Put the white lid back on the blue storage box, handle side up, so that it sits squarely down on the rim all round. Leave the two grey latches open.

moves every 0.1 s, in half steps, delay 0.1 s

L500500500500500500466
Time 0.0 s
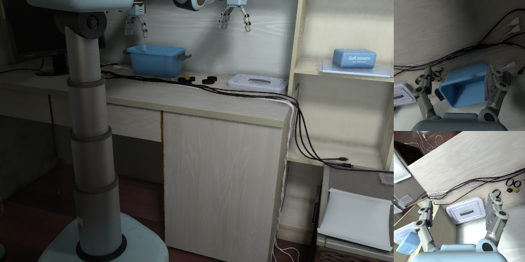C522 R539549640500600500427500568104e494512578 L430565707500600500428500569104e382534650

R498502496 L505504493501502497500
R495504491 L515510485504506495500
R493512483 L530522471506512490500
R490520476 L546536458509516484500
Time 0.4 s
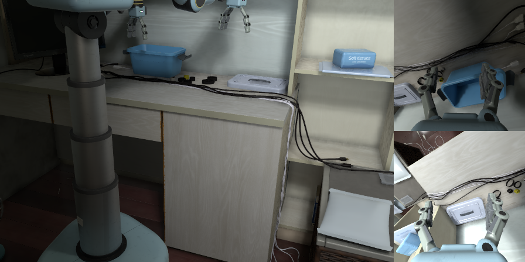C522 R539550638500600500427500568104e493513578 L432567705503600502430500571080e382536648

R486528465 L557546445512520480500
R482534457 L565550439516524478500
R478542450 L569548438515526476500
R476548447 L574544443515526476500
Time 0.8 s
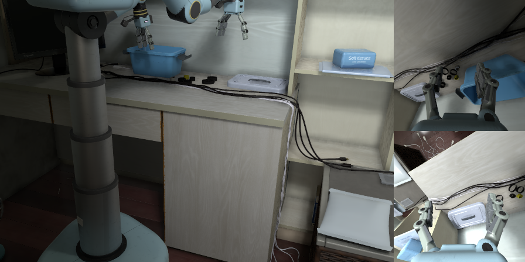C522 R535556631500600500427500568104e489522573 L445577694518598510442502582070e383543635

R474552442 L579534453513524477500
R472556438 L582524463513522477500
R472558434 L589514476512520480500
R470560430 L594504484511520483500
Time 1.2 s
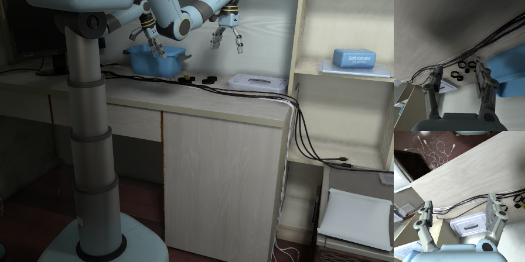C522 R530568618500600500427500568104e481534563 L462584685536592514458502591070e388548621

R469564428 L600492497511518483500
R468564426 L603482507511516483500
R466564427 L604476513509516484500
R467562429 L606472516509516484500
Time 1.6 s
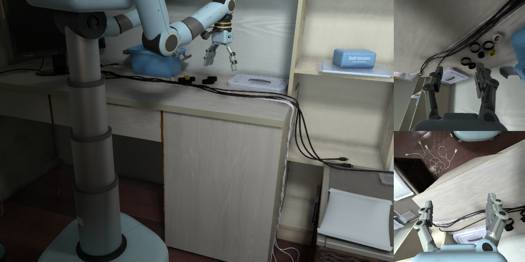C522 R523581603500600500427500568104e472544549 L484583685548586516470499595070e399545619

R470562430 L607470518509516484500
R472560434 L607470518510516485500
R473556435 L607470518510516485500
R473552440 L607470518508516485500
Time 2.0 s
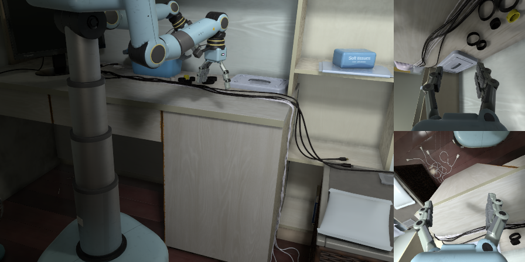C522 R517594588500600500427500568104e463550533 L506577688559580515482495598070e413536625

R475548445 L602470518508514485500
R478542450 L593472517509512486500
R480536458 L573478514508510489500
R484530465 L550484510505508493500
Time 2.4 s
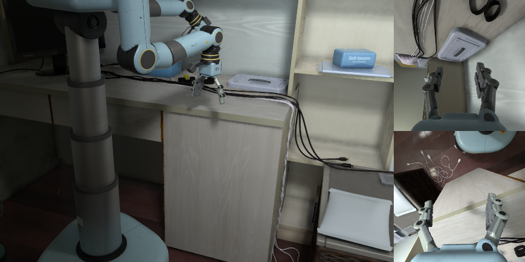C522 R511604576500600500427500568104e457552521 L528572692568572513491491599070e426521635

R487522475 L528490506503504496500
R492514484
R497506490 L501496502
hold
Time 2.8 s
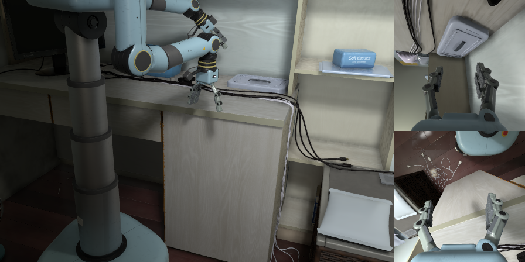C522 R509609572500600500427500568104e455553515 L533571692570570512494489599070e431510640

hold
hold
R500500500
R500504500
R500508500e500508500 Le496516497
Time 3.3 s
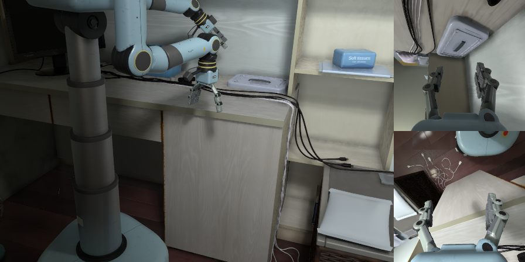C522 R509609571499600500427500568104e455553514 L533571693570571512494489599070e431510640

R499510498e498514501 Le494526494
R497514499e497518499 Le496530493
R498516501e500518500 L501494502e497528495
R500520500e500522500 Le497532495
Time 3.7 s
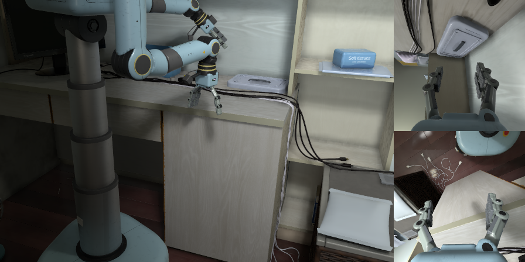C522 R509612571500600500427500568104e455555514 L533570693570571512494489599070e431514639

R500524500e500524500 Le497534495
R500528500e500528500 Le497538495
R500530500e500532500 Le499540494
R499532498e500534500 Le500540496
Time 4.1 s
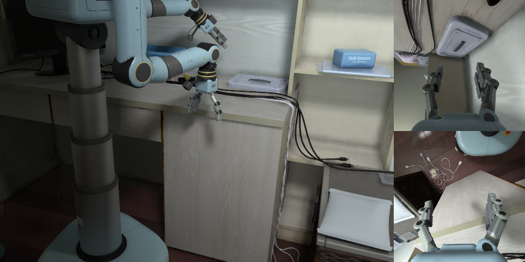C522 R509618571499600500427500568104e455560514 L533570693570571512494489599070e430522638

R499536498e500536500 Le500540496
R499538498e500538500 L500498500e501542497
R500540500e500542500 Le501544497
R500542500e500542500 Le504544498
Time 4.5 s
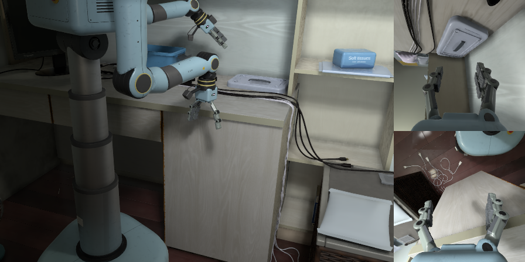C522 R509626571499600500427500568104e455568514 L533570693570571512494489599070e430530637

R500544500e500542500 Le504542500
R500544500e500542500 Le504540500
R500544500e500542500 Le505540502
R499544498e500542500 Le505538502
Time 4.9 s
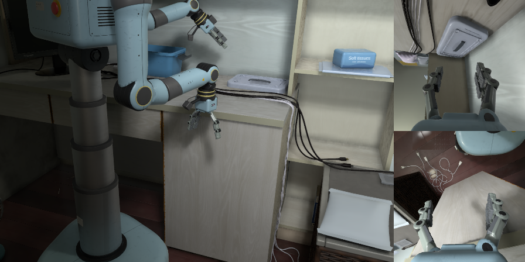C522 R509635571499600500427500568104e455578514 L533570693570571512494489599070e431540637

R499546498e500542500 Le506536503
R500546500e500542500 Le506536503
R500546500e500542500 Le506536503
R500544500e500542500 Le507534505
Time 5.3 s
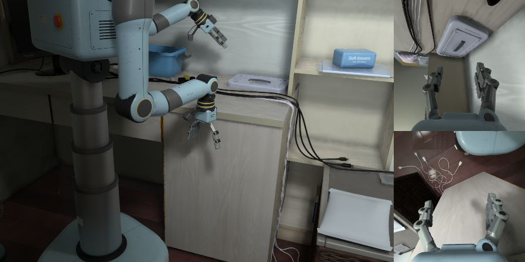C522 R509646571499600500427500568104e455587514 L533570693570570512494489599070e433548637

R500542500e500542500 Le507534505
R500540500e500542500 Le508534507
R497540499e500542500 Le508534507
R497538499e498542501 Le510532506
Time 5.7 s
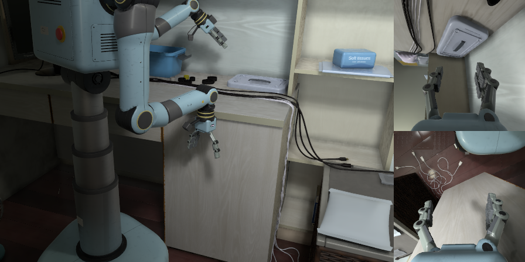C522 R509655571499600500427500568104e455596514 L533570693570571512494489599070e434555638

R500536500e500542500 Le510532506
R500534500e501542502 Le511532508
R500530500e501540502 Le509528509
R500528500e500532500 L500500500e508524507
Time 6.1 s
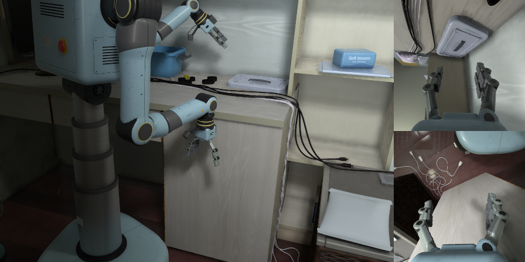C522 R509663571499600500427500568104e455605514 L533570693570570512494489599070e437562639

R500524500e500524500 L500500500e506518506
R500522500e500520500 Le505516504
R500518500e500518500 Le504514503
R500514500e500514500
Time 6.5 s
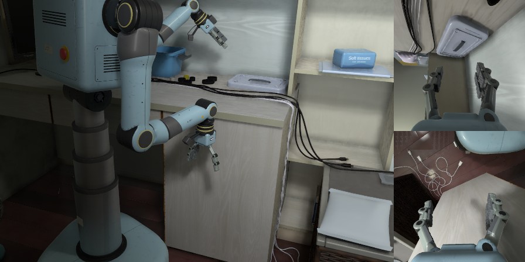C522 R509668571500600500427500568104e455611514 L533570693570570512494489599070e438566641

R499510498e500510500 L500500500
R499506498e500506500
R500504500
hold
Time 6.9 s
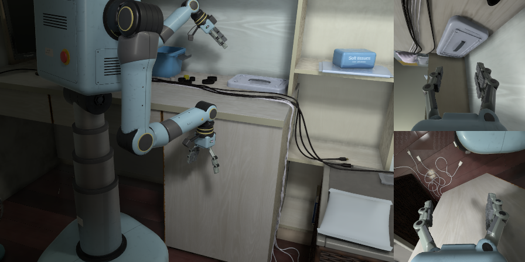C522 R509670571500600500427500568104e455613514 L533570693570570512494489599070e439568641

hold
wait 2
R499502498
R499506498e499508498 L500498500e501506502
R499512498e500514500 Le504510503
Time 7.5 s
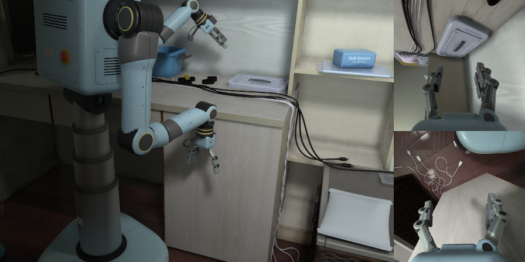C522 R509670571500600500427500568104e455613514 L533570693570570512494489599070e439568641

R500514500e500516500
R500516500e500516500 Le505512504
R497520499e500520500 L497496499e505514504
R497524499e498524501 Le507518505
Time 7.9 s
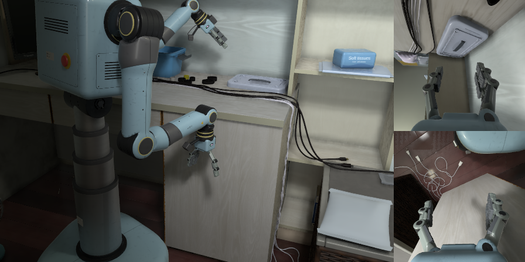C522 R509674571499600500427500568104e455617514 L533570693570570512494489599070e440570642

R500528500e500528500 L500498500e508518507
R500530500e501530502 Le509518509
R500532500e500532500 Le511520508
R500534500e500536500 Le511522508
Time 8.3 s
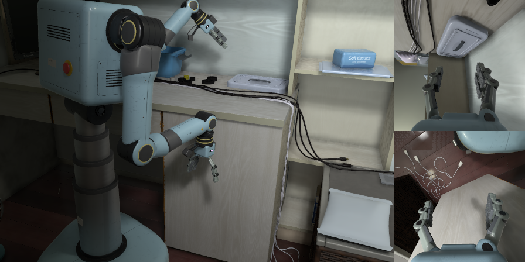C522 R509680571499600499427500568104e455623514 L533570693570571512494489599070e442573643

R500538500e500538500 Le512522510
R500540500e500540500 Le513522511
R499542498e500542500 Le513522511
R499542498e500542500 L499496498e513524511
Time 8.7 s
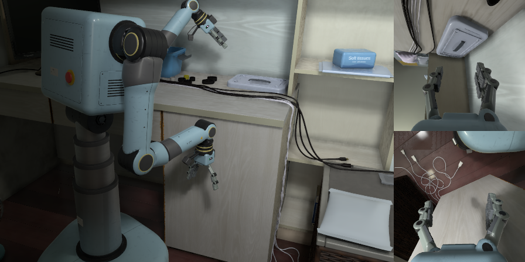C522 R509689571499600500427500568104e454631514 L533570693570571512494489599070e444578646

R500544500e501542502 Le513522511
R500544500500500500500e501542502 Le514522513
R500546500e501542502 Le514522513
R500546500e500542500 Le514520513
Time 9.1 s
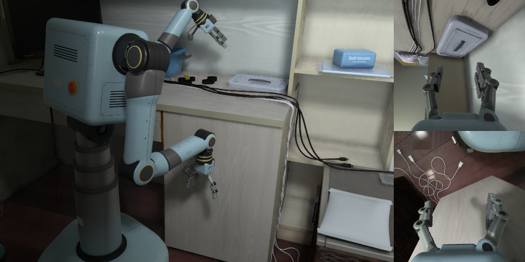C522 R509698571499600499427500568104e454640514 L533570693570570512494489599070e447583648

R500546500e500542500 L500498500e514520513
R499544498e500542500 Le512520514
R499544498e500542500 Le512520514
R500544500e500542500 Le512518514
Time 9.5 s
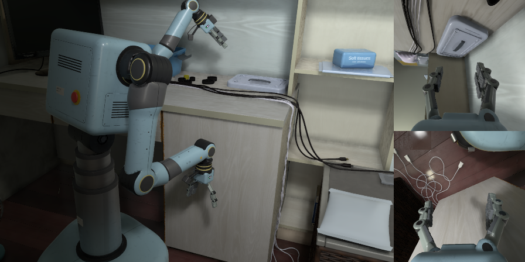C522 R509708571499600499427500568104e454649514 L533570693570570512494489599070e450587651

R500542500e501542502 Le512518514
R500540500e501542502 Le512518514
R500538500e501542502 L500500500e512518514
R500536500e501542502 Le512518514
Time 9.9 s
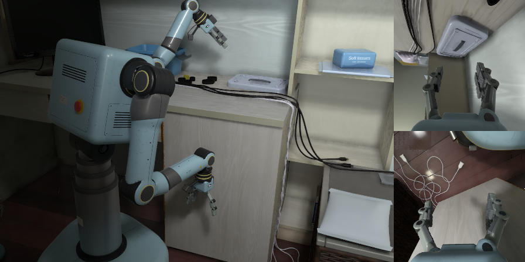C522 R509717571499600499427500568104e454658514 L533570693570570512494489599070e453591654

R500534500e501540502 Le512516514
R500532500e501534502 Le508512511
R500528500e501528502 Le508510507
R500526500e500524500 L499500498e506510508
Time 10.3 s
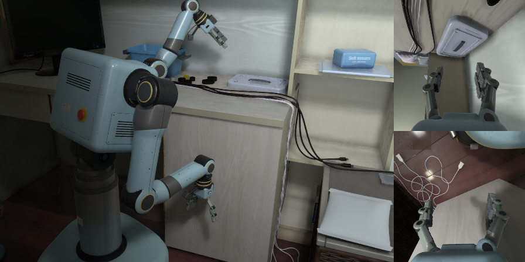C522 R509725571499600499427500568104e454666514 L533570693570570512494489599070e455594657

R500524500e498522501 Le506512508
R500520500e498518501 L500502500e506508506
R500514500e500514500 Le503506505
R500512500e500510500
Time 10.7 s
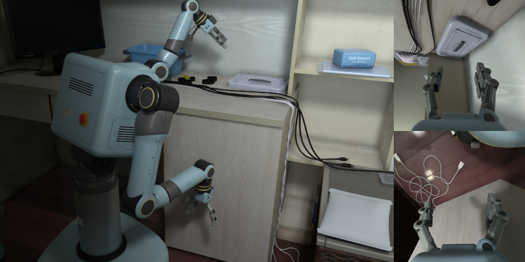C522 R509729571499600499427500568104e454671514 L533570693570570512494489599070e457595659

R500508500e500508500 L500502500
R500504500
hold
hold
L506510503
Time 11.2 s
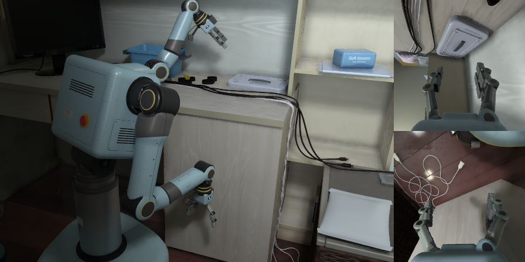C522 R509731571499600499427500568104e455673514 L533570693570570512494489599070e457596659

L516522505
L532538508
L542550512
L550560517
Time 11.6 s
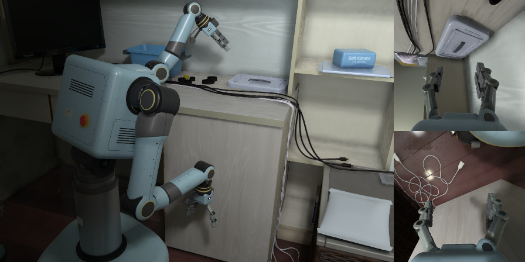C522 R509731571499600499427500568104e455673514 L536575694570570512494490599070e457597659

L552566518
L554566517
L556566516
L556566516
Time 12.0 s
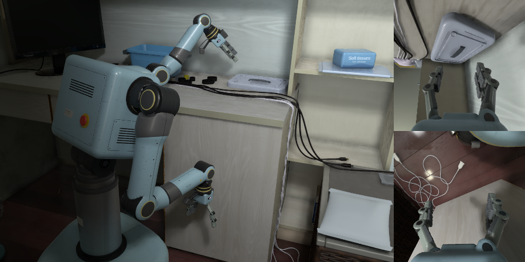C522 R509731571499600499427500568104e455673514 L548588697570571512494490599070e458599657

L554566517
L546558514
L538550512
L526536507
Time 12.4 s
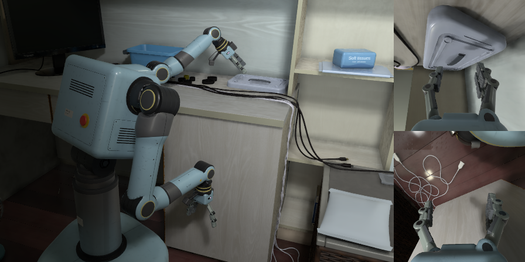C522 R509731571499600499427500568104e455673514 L559602701570571511494490599070e459596656

L514526504
L506520503
L504520503502498499500
R500500500 L503518501
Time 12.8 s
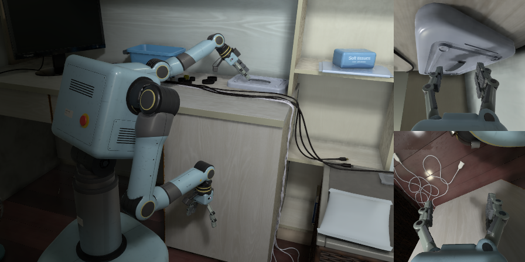C522 R509731571499600499427500568104e455673514 L563609702570571512494490599070e459594656

L503520501
L503518501
L500518500
L502520499
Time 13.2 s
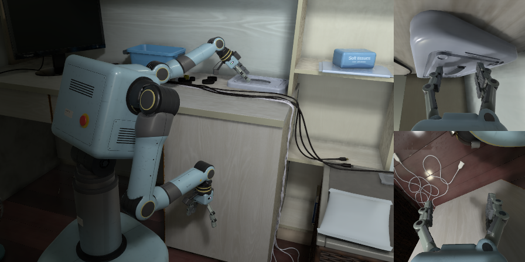C522 R509731571499600499427500568104e455673514 L564612702570570513493488599070e459597656

hold
hold
L495518498498498505500
L488518499498496510500
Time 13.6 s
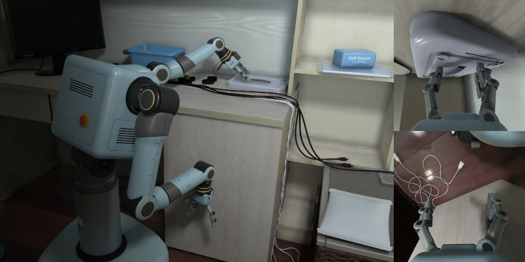C522 R509731571499600499427500568104e455673515 L564612702571569513493489599070e459597656

L481516499498494513500
L481514499496494514500
L480514497496494514500
L479514495496492514500
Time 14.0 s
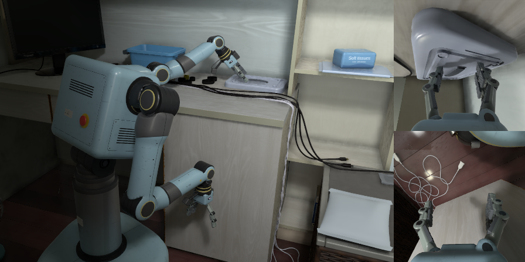C522 R509731571499600499427500568104e455673514 L560612702565574515489489599070e459598655

L480512497496492514500
L480512497496494514500
L478512498496494514500
L478512496496492514500
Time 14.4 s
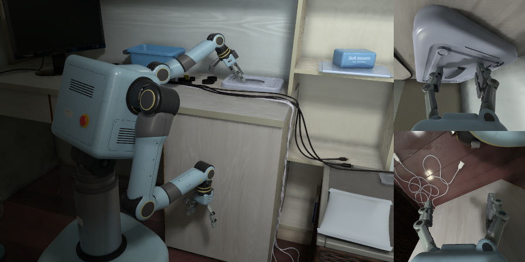C522 R509731571499600499427500568104e455673515 L556612701558580517485490598070e460597655

L480512497496492514500
L480512497496492514500
L480512497495492512500
L485512497497494511500
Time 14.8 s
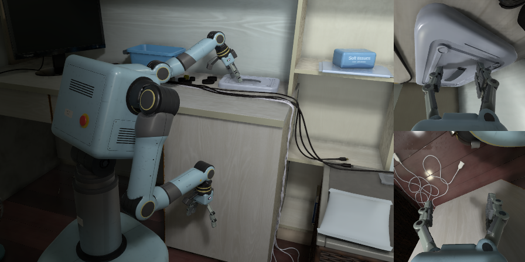C522 R509731571499600499427500568104e455673515 L552612701550585518480491598070e460596654

L490510498
hold
hold
L498498501
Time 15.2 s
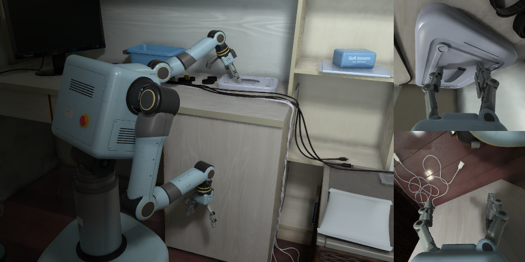C522 R509731571499600499427500568104e455673514 L551613700548586518479492597070e460595654

L498486501499500503490
L502476499502504499490
L505474497504510495472
L514486497506516490500
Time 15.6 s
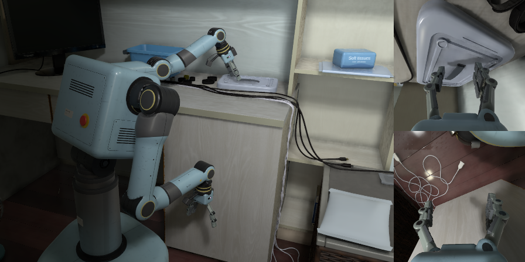C522 R509731571499600499427500568104e455673515 L551609700548586517481491598057e460592654

L521492500507522487500
L524496499509526486500
L523494497510526485500
L523496497510526485500
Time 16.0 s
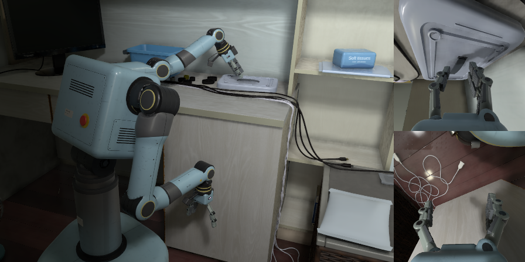C522 R509731571499600499427500568104e455673514 L555608700558580513496486599042e460593655

L522496499510526485500
L521496498510526485500
L521496498510526485500
L520498496511522487500
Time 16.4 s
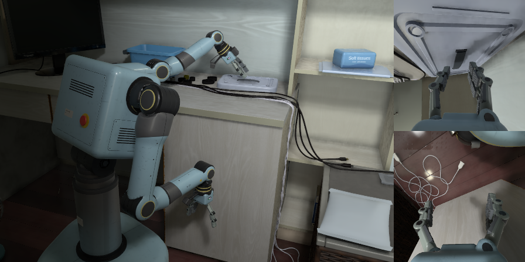C522 R509731571499600499427500568104e455673514 L560607700568573507514478597042e459595657

L517500498508518489500
L510504497505514493500
L504510500
L502516499501502497500
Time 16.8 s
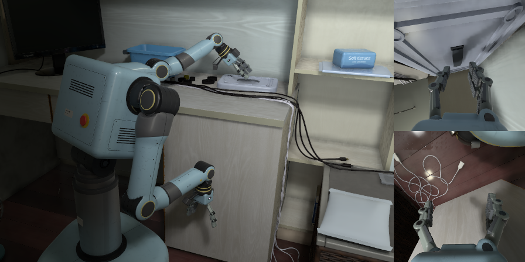C522 R509731571499600499427500568104e455673515 L563608699573568502524472593042e458594658

L502520499
L500520500
L499516498
L499514498
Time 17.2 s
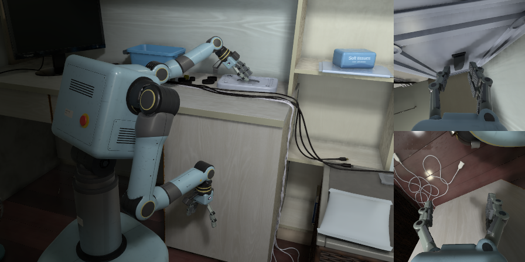C522 R509731571499600499427500568104e455673515 L564611699574567502524471593042e458597658

L498514501
hold
hold
L500510504
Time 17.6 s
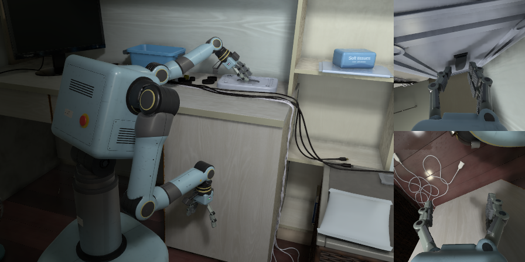C522 R509731571499600499427500568104e455673514 L564611699574567501524471593041e458599657

L500508504502500504460
L500508504501500502460
L499506503501500502461
hold
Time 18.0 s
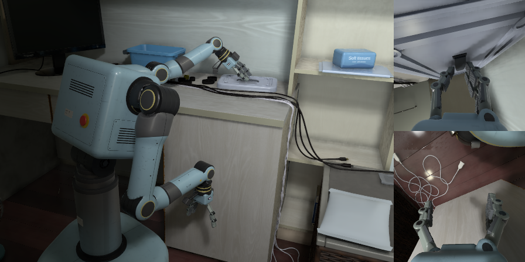C522 R509731571499600499427500568104e455673515 L564612699574567501524472593024e458598658

hold
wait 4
L502504499
L502500499
L500488500
